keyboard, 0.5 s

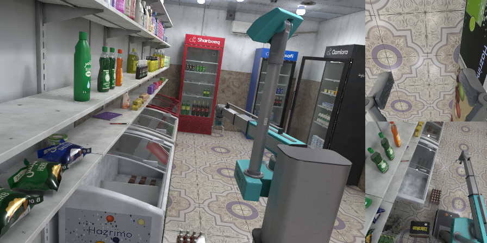R 347 566 2032, 0 100 0, -100 0 2, 70. Camera 1646, 3 24 97, 99 -11 0

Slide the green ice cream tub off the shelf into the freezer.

> a5 f5 s5 x40
